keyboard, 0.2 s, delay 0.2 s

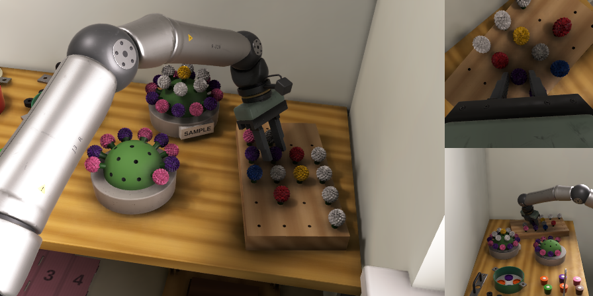R 139 665 833, 35 88 -32, -68 0 -74, 37. Camera 736, 3 62 78, 100 -4 0

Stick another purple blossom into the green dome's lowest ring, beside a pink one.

> x17
